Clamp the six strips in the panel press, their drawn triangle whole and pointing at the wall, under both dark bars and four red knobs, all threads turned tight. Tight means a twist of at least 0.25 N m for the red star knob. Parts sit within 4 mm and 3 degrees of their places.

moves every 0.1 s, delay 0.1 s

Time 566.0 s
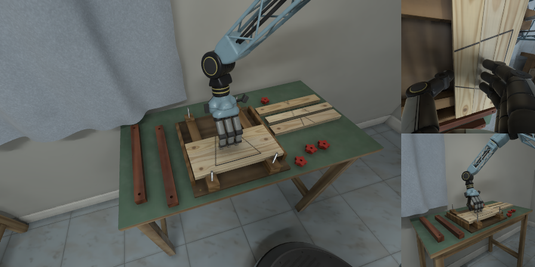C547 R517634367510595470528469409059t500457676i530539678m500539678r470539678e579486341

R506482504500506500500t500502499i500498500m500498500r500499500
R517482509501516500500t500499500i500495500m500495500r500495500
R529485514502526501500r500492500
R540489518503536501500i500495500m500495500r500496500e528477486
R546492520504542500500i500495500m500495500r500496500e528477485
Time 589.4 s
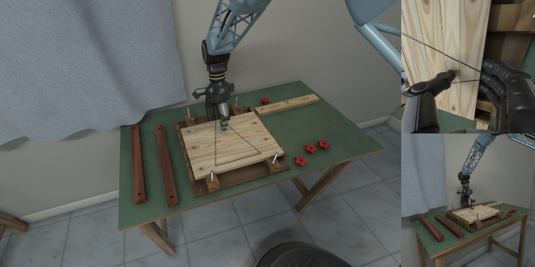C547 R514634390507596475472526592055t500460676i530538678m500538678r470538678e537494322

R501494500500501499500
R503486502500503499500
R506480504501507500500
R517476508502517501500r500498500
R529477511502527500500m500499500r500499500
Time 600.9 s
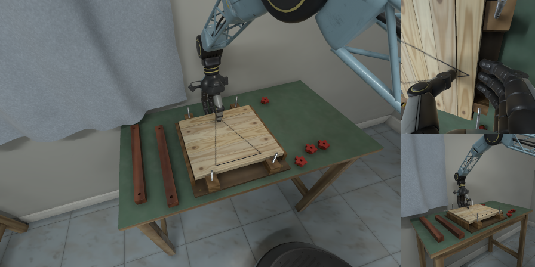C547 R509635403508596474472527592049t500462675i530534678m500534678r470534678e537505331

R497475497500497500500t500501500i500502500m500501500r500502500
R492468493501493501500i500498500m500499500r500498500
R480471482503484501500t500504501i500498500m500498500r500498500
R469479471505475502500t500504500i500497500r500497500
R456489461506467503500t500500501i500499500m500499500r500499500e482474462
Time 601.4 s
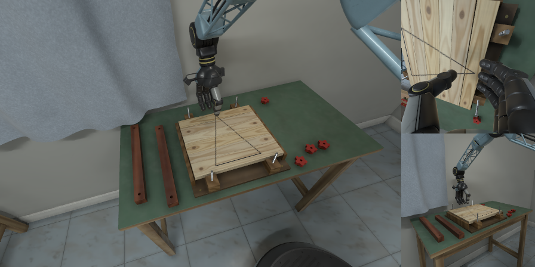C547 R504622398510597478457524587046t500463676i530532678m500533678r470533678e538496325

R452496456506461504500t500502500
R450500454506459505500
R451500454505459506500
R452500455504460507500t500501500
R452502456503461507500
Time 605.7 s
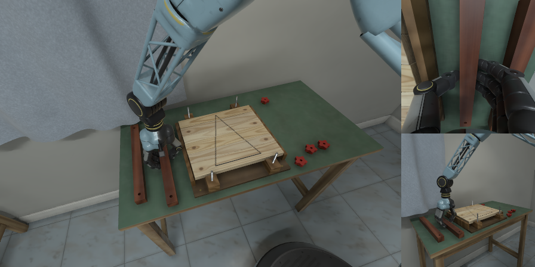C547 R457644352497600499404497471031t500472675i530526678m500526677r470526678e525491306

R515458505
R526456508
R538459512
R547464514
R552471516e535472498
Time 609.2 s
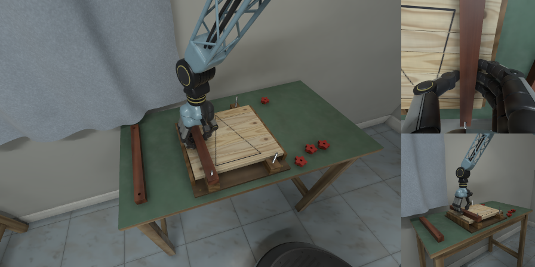C547 R491631364496600499404496471031t500472675i530526678m500526678r470526678e548474311

hold
Ri500501500m500501500r500501500
Rt500499500i500501500m500501500r500501500
Rt500497500i500503500m500503500r500503500
Rt500496500i500504500m500504500r500504500
hold
Rr500503500
Ri500502500m500501500
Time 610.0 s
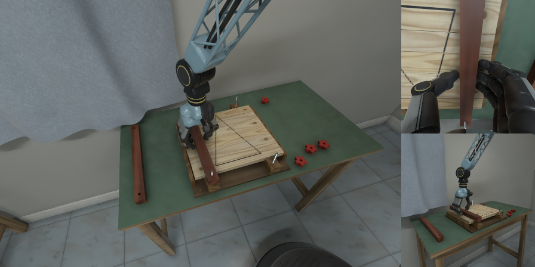C547 R491631364496600499404496471041t500467676i530531678m500531678r470531678e548474311

Rm500501500
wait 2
R500495500
R500489500
R497479499
R491472499
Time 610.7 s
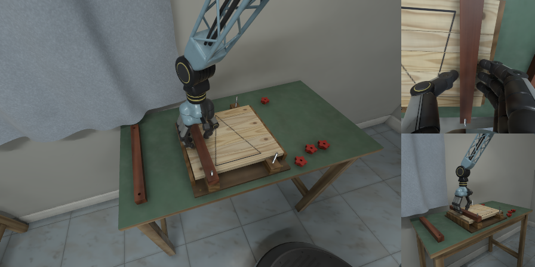C547 R491628364496600499404496471043t500466676i530533678m500532678r470532678e548473310

R478472498
R464480496
R449490494500499499500e474512491
R441497493e467519493
R438501493e466523496
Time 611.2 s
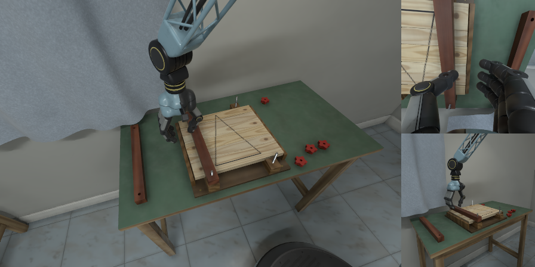C547 R474617361497600499404497471043t500466676i530533678m500532678r470532678e544471305

R439501494e467525497
R441503494e468527497
R443507493500499501500e470530498
R450516494
R458523496
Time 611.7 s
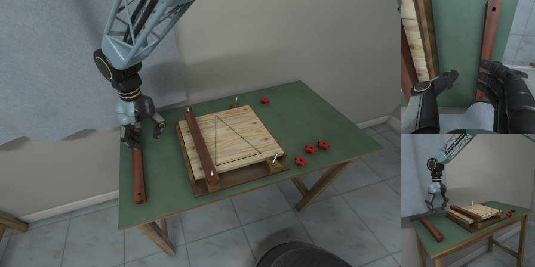C547 R443619356497600498405497470043t500466676i530533678m500532678r470532678e527486302

R467527497
R475528497
R485522499
R492513500
R497505500
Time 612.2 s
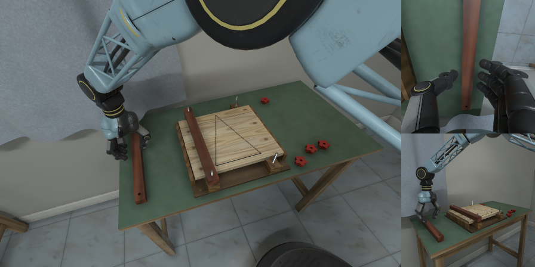C547 R429632354497600498405497470043t500466676i530533678m500532678r470532678e516502303

hold
hold
hold
R501504500
R501510500
R500518500
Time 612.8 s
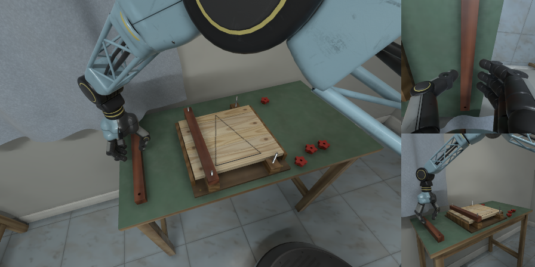C547 R428633354497600499405496470043t500466676i530533678m500532678r470532678e515503303

R500522501
R500522501
R500519500
R500512500
R500507500
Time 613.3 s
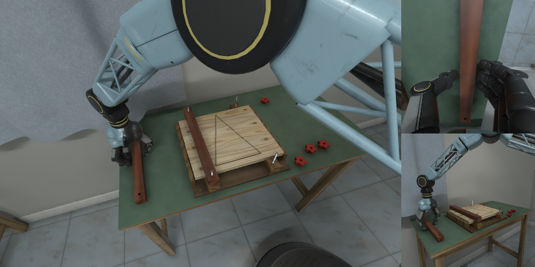C547 R428644354497600499405497470043t500466676i530533678m500532678r470532678e513510305

R501503500
hold
hold
Rt500501500i500498500m500498500r500498500
Rt500505500i500495500m500495500r500494500
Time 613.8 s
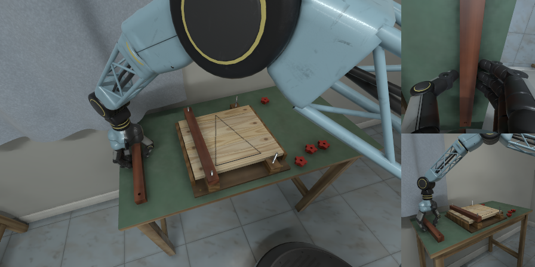C547 R429646354497600499405496470043t500466676i530533678m500532678r470532678e512510306

Ri500495500
Rt500505500i500495500m500495500r500494500
Rt500505500i500495500m500495500r500496500
Rt500504499i500498499m500498499r500497499
R500500500t500512496i500494498m500494498r500493498
Rt500520492i500490497m500490497r500489496
hold
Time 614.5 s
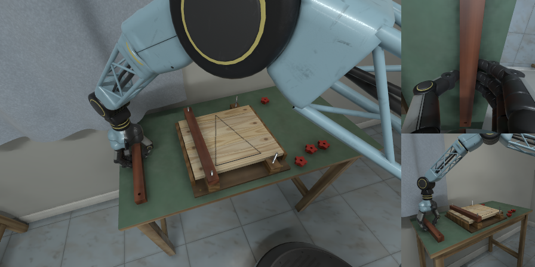C547 R429646354497600499405496470032t500471675i530526678m500526678r470526678e512511306

Rt500519493r500489496
Rr500489497
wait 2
R500496498
R501491496
R502482493
R503474491t500518494i500490497
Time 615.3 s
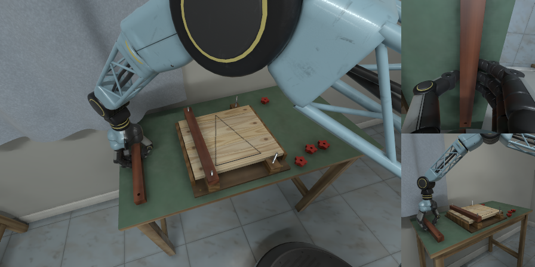C547 R429645353497600499405496470031t500472675i530526678m500526678r470526678e513509305

R502464493
R503459496
R512458501
R524462504
R541472509e525465497
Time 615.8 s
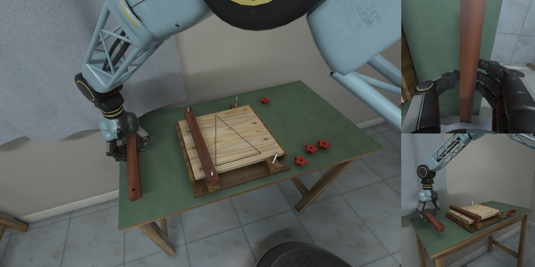C547 R431627351496600499405496470031t500472675i530526678m500526678r470526678e518496301

R555483512
R564490514
R566491514
R566492513
R566492513
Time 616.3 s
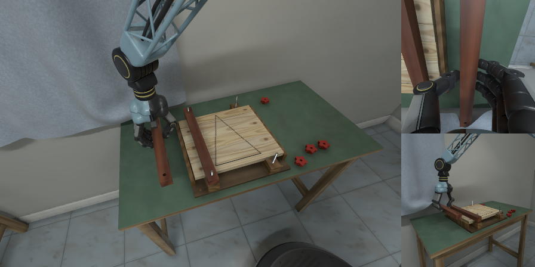C547 R459618358496600499405496470031t500472675i530526678m500526678r470526678e535478303

R566492513
R566492513500501499500
R566493513
R566493514
R566492514e532484501
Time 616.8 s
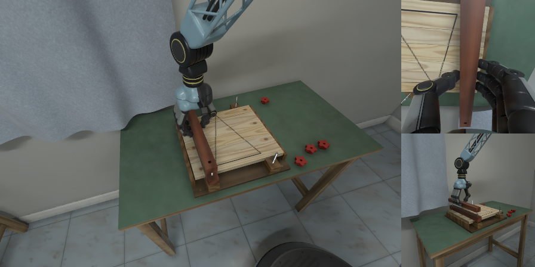C547 R493615367496600499405496470031t500472675i530526678m500526678r470526678e554466306

R565492513
R562494512
R560497512
R556500511
R551502510
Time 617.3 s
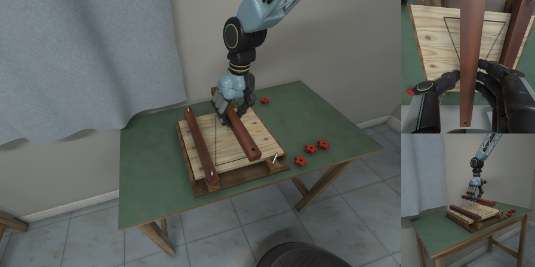C547 R526612375496600499405496470031t500472675i530526678m500526678r470526678e572458308

R543506509
R534508507
R520509504
R508507502
R502504501
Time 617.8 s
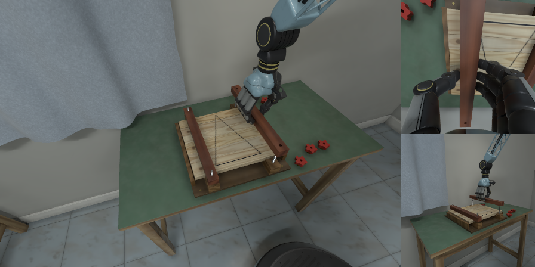C547 R546615380496600499405496470031t500472675i530526678m500526678r470526678e581458313

hold
hold
hold
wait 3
R500500500
R500502500500500501500
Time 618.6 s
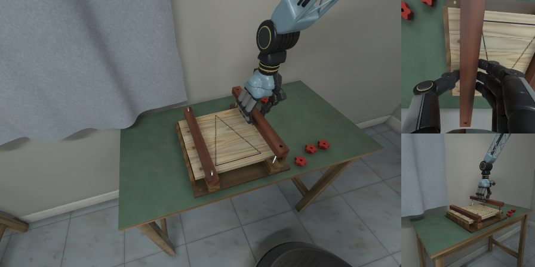C547 R547617381497600499405497470031t500472675i530526678m500526678r470526678e581459313

R500503500499500501500
R500504501499500501500
R499506501
R499507500
R500506499
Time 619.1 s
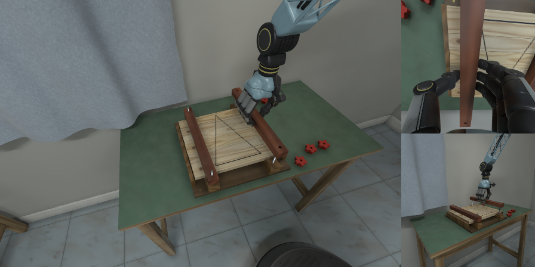C547 R546619381495600498405495471031t500472675i530526678m500526678r470526678e581460316

R500504499
hold
hold
hold
R500503500
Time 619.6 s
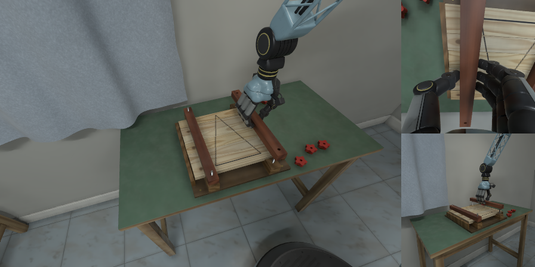C547 R546621381495600498405495470031t500472675i530526678m500526678r470526678e581461317

R500507500
R500513500
R500516500
R501516500
R500512500500500501500e496507507
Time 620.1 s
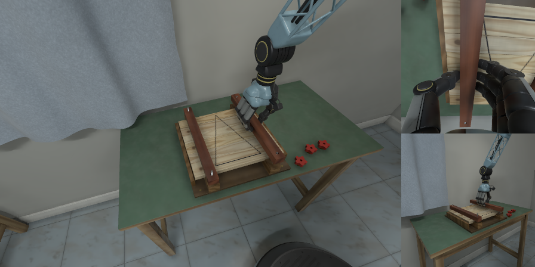C547 R546627381495600498405495471031t500472675i530526678m500526678r470526678e579464320

R500507499e497505504
R500505499500500500500t500513496i500493498m500493498r500492498
Rt500504499i500498499m500497499r500497499
R500500500t500499500i500501500m500501500r500501500
hold
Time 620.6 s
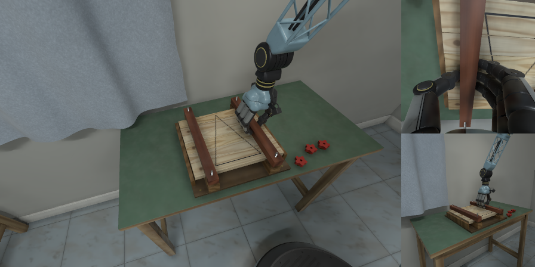C547 R546631381495600498405495471033t500471675i530527678m500527678r470526678e578466322

Ri500501500m500501500r500501500
Rt500499500i500501500m500501500r500501500
Rt500497500i500503500m500503500r500503500
Rt500496500i500504500m500504500r500504500
Ri500503500m500503500
Ri500502500m500502500r500503500
hold
Ri500501500m500501500
Rm500501500
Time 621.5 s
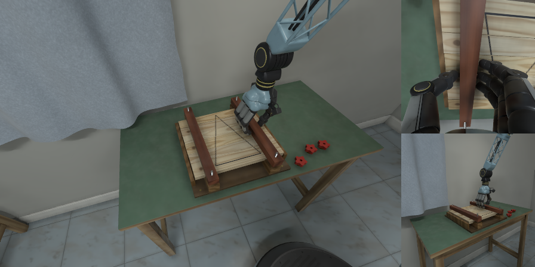C547 R546631381495600498405495470043t500466675i530532678m500532678r470532678e578466322

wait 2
R500495500
R501489500
R503478499500502500500
R507470497500505500500t500498501i500502500m500502500r500502500
R518470493500513500500t500497501
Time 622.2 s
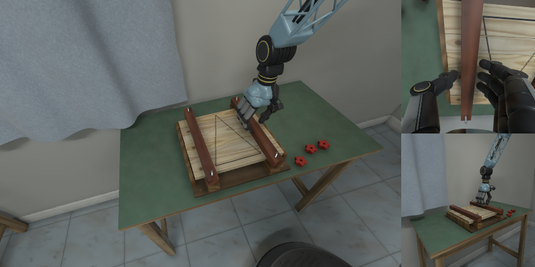C547 R547624381495600498404495472043t500466675i530532678m500532678r470532678e579464319

R531477487500522499500i500502500m500502500
R544488482499531499500t500498500
R553496478499537498500
R558500476499540498500
R556501477499540498500
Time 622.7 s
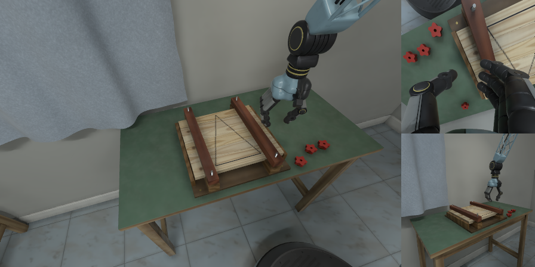C547 R568616373496600501403496523048t500463676i530534678m500534678r470534678e585454308

R553505478499538498500
R549511480499535498500
R542521483499529498500
R534530486499524499500
R526534489499518499500
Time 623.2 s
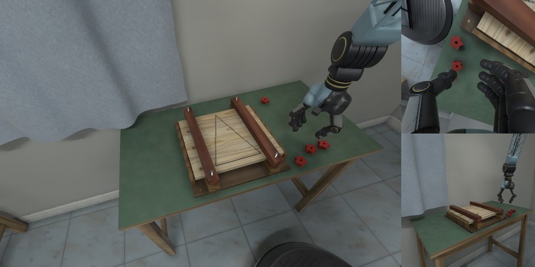C547 R594622364499600501434499576048t500463676i530534678m500534678r470534678e590452306

R520531492499514499500
R512523495499508499500e500513520
R506514497500504499500e499509512
R502506499e499504505
Re500501501
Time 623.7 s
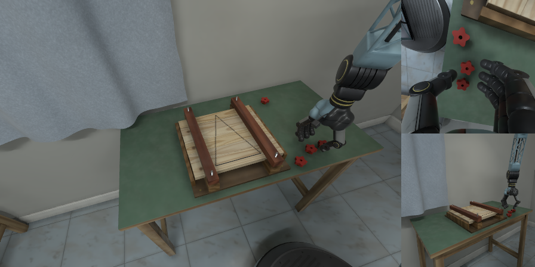C547 R602635361500600500450500586048t500463676i530534678m500534678r470534678e591459317

R500500500
hold
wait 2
R500504500
R500509500
R500515501
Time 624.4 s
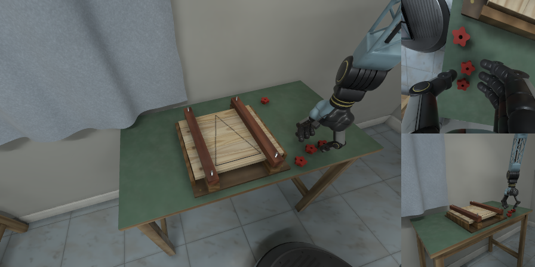C547 R602636361500600500450500586048t500463676i530534678m500534678r470534678e592459318

R500519501
R500519501
R500515500500500501500
R501509500
R501506500
